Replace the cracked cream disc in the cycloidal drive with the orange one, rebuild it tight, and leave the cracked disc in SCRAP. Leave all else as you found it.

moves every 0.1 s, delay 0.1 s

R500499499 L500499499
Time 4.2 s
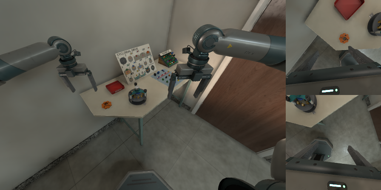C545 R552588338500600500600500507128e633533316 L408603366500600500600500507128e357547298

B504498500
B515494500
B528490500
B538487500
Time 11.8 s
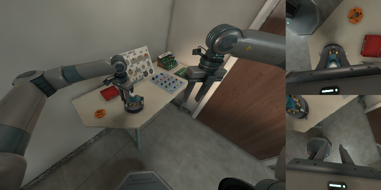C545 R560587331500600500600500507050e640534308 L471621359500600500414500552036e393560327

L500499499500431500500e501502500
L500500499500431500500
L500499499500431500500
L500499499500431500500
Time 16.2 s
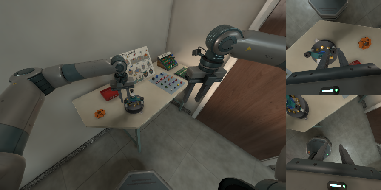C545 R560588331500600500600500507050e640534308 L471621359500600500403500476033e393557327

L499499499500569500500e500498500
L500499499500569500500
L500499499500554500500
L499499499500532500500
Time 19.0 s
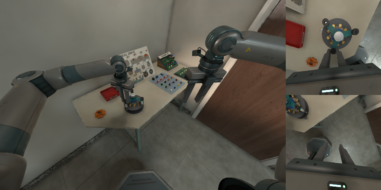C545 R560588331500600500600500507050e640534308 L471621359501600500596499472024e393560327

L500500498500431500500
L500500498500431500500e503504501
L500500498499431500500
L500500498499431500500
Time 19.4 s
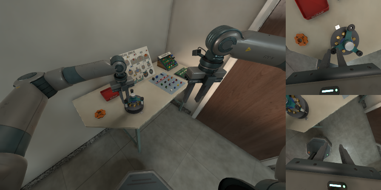C545 R560588331500600500600500507050e640534308 L471621359500600501584499555024e393561327

L500500498499434500500
L500500498499469500500e502501501
L500500498499515500510
L500500498499551500508
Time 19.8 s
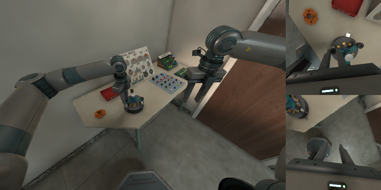C545 R560588331500600500600500507050e640534308 L471621359500600500538500593024e393562327

L500499498500566500500
L499498499500569500500
L499498499500569500500e499495500
L499499499500569500500
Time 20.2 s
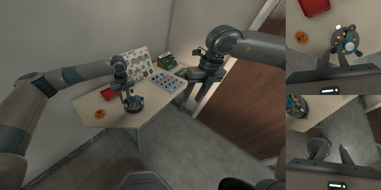C545 R560588331500600500600500507050e640534308 L471621359500600500592500540032e393561327

L499499499500569500500
L500500499500570500500
L500499499500570500500e501495501
L500499499500569500500
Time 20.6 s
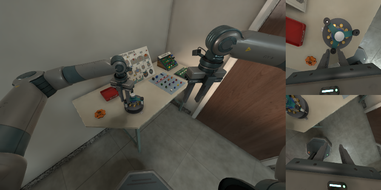C545 R560588331500600500600500507050e640534308 L471621359500600500590500457032e393560327

L499499499500569500500
L499499499500569500500
L499499499500569500500
L499499499500569500500e500498500
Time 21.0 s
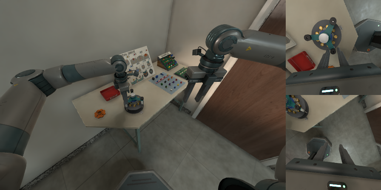C545 R560587331500600500600500507050e640534308 L471621359500600500527500404032e393558327

L499499499500569500500
L499499499501569499500
L500500499500569499500
L500499499500569499500e499496500
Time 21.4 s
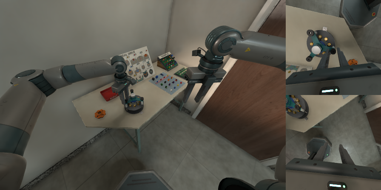C545 R560588331500600500600500507050e640534308 L471622359500600500445500416032e393558327

L500499499500569500500
L499499500501569500500
L499499499500570500500
L499499499500570500500
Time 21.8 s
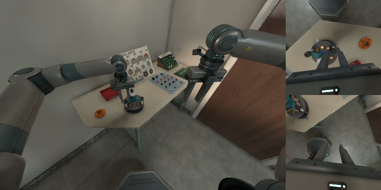C545 R560587331500600500600500507050e640534308 L471621359500600500401500486032e393556327

L499499499500569500500e500498500
L499499499500569499500
L499499499500554499500
L500500498500531500500
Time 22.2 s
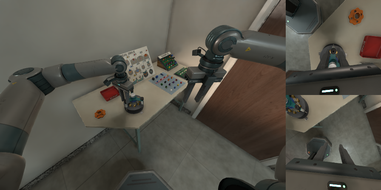C545 R560588331500600500600500507050e640534308 L471621359500600500424500565032e393557327

L500499499500512500500
L500499499
hold
L499499499500499500468
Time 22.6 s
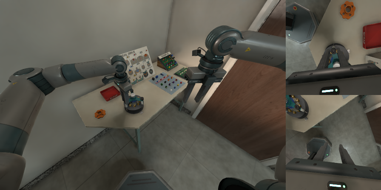C545 R560588331500600500600500507050e640534308 L471621359500600500437500578032e393557327

L499499499500485500500
L500499498500462500500
L500499498500442500500e500501500
L500499498500433500500
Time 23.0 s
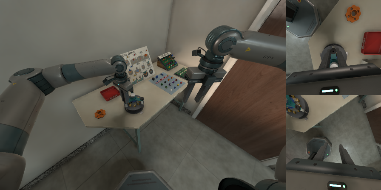C545 R560588331500600500600500507050e640534308 L471621359500600500419500558024e393557327

L500499498500431500500
L500499498500431500500
L500499498500431500500e500502500
L500499498500431500500
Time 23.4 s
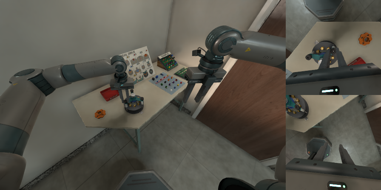C545 R560588331500600500600500507050e640534308 L471621359500600500401500489024e393558327

L500499498500431500500
L500499498500431500500
L500499498500431500500
L500499498500431500500e502500501
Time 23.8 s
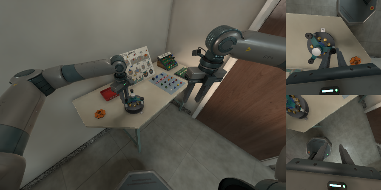C545 R560588331500600500600500507050e640534308 L471621359500600500452500412024e393558327

L500499498500430500500
L500499498500430500500
L500499498500431500500
L500499498500431500500
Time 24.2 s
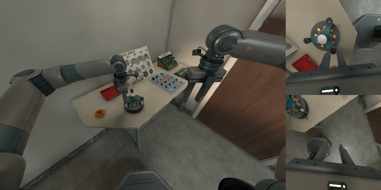C545 R560588331500600500600500507050e640534308 L471621359500600500525500403024e393558327

L500499498500431500500
L500499498500431500500e503503501
L500499498500431500500
L500499498500431500500
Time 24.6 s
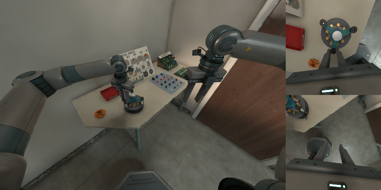C545 R560588331500600500600500507050e640534308 L471621359500600500593500464024e393560327

L500499498500430500500e500503500
L500499498500430500500
L500499498500431500500
L500499498500431500500
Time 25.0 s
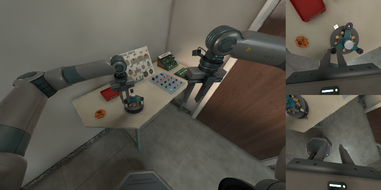C545 R560588331500600500600500507050e640534308 L471621359500600500588500548024e393561327

L500499498500431500500e500502500
L500499498500452499500
L500500498500497499500
L500500498500539500510
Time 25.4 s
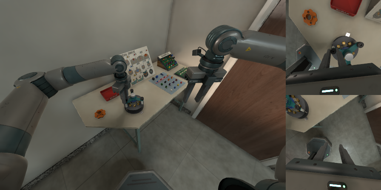C545 R560588331500600500600500507050e640534308 L471621359500600500536500593024e393561327

L500500498500562500508
L500499498500569500500
L499499499500570500500
L499499500500569500500e499494500
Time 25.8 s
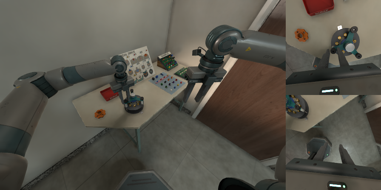C545 R560588331500600500600500507050e640534308 L471621359500600500588500547032e393561327

L499499500500569500500
L499499499500569500500
L499499498500570500500
L499499499500569500500
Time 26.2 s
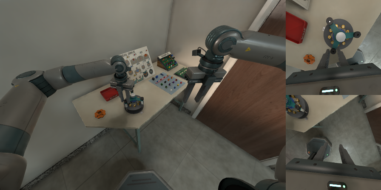C545 R560588331500600500600500507050e640534308 L471621359500600500593500464032e393560327

L500499499500569500500
L500499499500569500500e502498501
L500499499500570500500
L499499499500569500500
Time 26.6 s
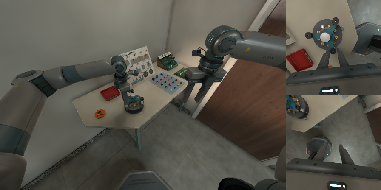C545 R560588331500600500600500507050e640534308 L471621359500600500535500406032e393560327

L499499499500569500500
L499499499501569500500e499496500
L499499499501570500500
L499499499501569500500
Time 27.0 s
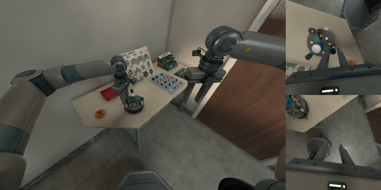C545 R560588331500600500600500507050e640534308 L471621359500600500452500412032e393558327

L500499499500569500500
L500499499500569500500
L500499499500559500500e502498501
L499499499500536500500
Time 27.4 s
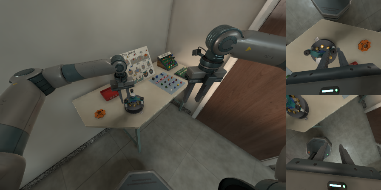C545 R560588331500600500600500507050e640534308 L471621359500600500402500478032e393557327

L499499499500515500500
hold
hold
hold
L499499499500476499468
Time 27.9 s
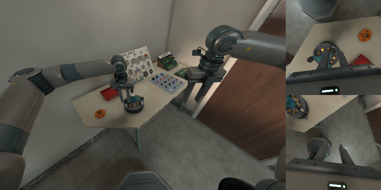C545 R560588331500600500600500507050e640534308 L471621359500600500400500500032e393557327

L499499499500453499500
L499500499500436500500
L499500499500432500500e500501500
L499500499500431500500
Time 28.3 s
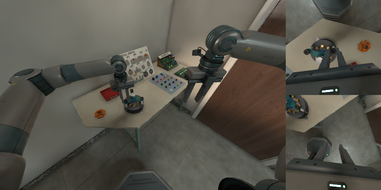C545 R560588331500600500600500507050e640534308 L471621359500600500410500457024e393558327

L499500499500430500500
L499500499500430500500
L499500499500431500500
L499500499500431500500e500502500
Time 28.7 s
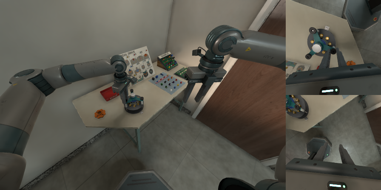C545 R560588331500600500600500507050e640534308 L471621359500600500474500403024e392558327

L499500499500431500500
L499500498500430500500
L499500498500431500500
L499499498500431500500e501504500
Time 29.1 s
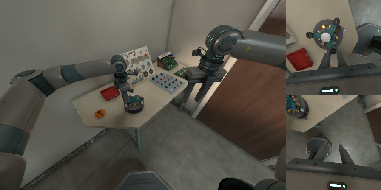C545 R560588331500600500600500507050e640534308 L471621359500600500555500417024e393559327

L499499498500431500500
L499499498500430500500e500501500
L499498498500430500500
L499498498500431500500
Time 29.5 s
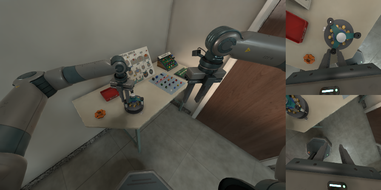C545 R560588331500600500600500507050e640534308 L471621359500600500599500487024e393560327

L500498498500431500500
L500497498500431499500e501504500
L500497498500431499500
L500497498500435499500
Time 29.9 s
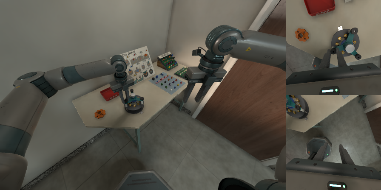C545 R560588331500600500600500507050e640534308 L471621359500600500575500566024e393561327

L500497498500454500500
hold
L500497498500493499500
Le499496500
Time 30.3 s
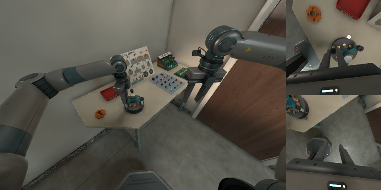C545 R560588331500600500600500507050e640534308 L471621359500600500523500597024e393563326

hold
L500499499
hold
L500498499
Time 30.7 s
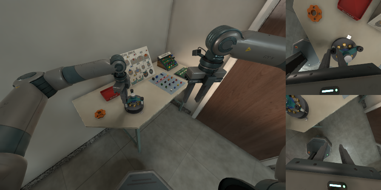C545 R560588331500600500600500507050e640534308 L471620359500600500522500597024e393561327

L500492499
L499486497500503500500
L492482491500517500500
L483487484500535500500
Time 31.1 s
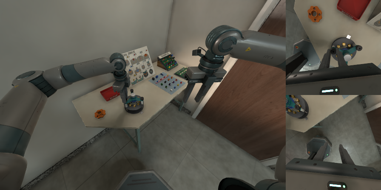C545 R560588331500600500600500507050e640534308 L471617359500600500525500597024e393560327

L473504477500552500500
L468523473500562500500
L471540474500567500500
L477549479500568500500e478523482
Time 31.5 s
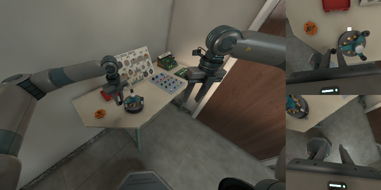C545 R560588331500600500600500507050e640534308 L462620351501600501577499563024e384561322

L485551486500564501500
L491547492500557501500
L496539495500539500500
L499530497500520500500
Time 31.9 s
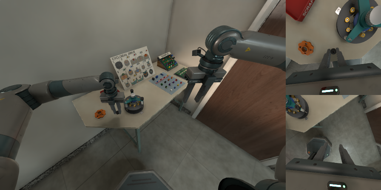C545 R560588331500600500600500507050e640534308 L457636347500600500600500500024e378569317

L500519499
L500511499
L500505500
hold
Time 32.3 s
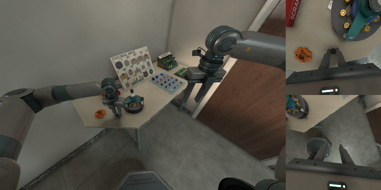C545 R560588331500600500600500507050e640534308 L457645347500600500598500482024e378573316

hold
L500499499
hold
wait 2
L499499499500500500513
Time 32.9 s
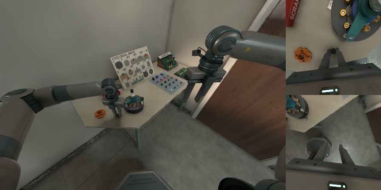C545 R560588331500600500600500507050e640534308 L457645347500600500598500483024e378574316

hold
hold
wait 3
L500497499
L500494499
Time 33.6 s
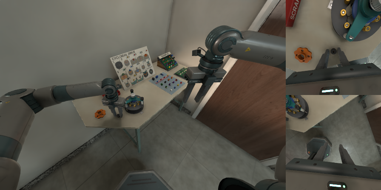C545 R560588331500600500600500507050e640534308 L457645347500600500598500483037e378574316

L500489499
L500484499500503500500
L500478500500516500500
L501474500500532500500
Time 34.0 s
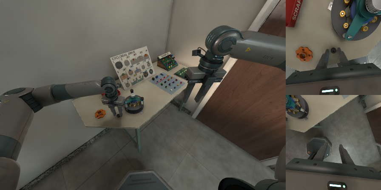C545 R560588331500600500600500507050e640534308 L457642346500600500598500482037e378572316

L503468500500549500500
L505463501500559500500
L508460503500564500500e507471509
L511460504500566500500
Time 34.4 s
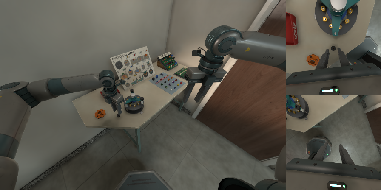C545 R560588331500600500600500507050e640534308 L458632347500600500577500436037e378565317

L515462506500567500500
L519464508500567500500
L524467510500567500500
L527471512500566500500
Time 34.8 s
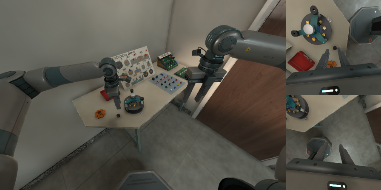C545 R560588331500600500600500507050e640534308 L463618349500600500506500400037e383556321

L530475513500566500500e531486517
L533479514501566500500e534487517
L535484515501567499500e534491516
L536489515501567499500e538496516
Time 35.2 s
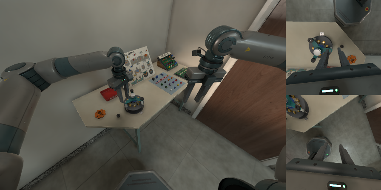C545 R560588331500600500600500507050e640534308 L474609354500600500431500428037e394551327

L536493516500567500500e539498515
L536498516501567500500e540500514
L536503516501566499500
L535509515501565499500
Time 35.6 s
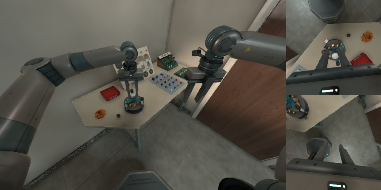C545 R560588331500600500600500507050e640534308 L487606360500600499400500502037e407549333

L529515512501560499500
L522521509501551500500
L512526505501533500500
L505527502
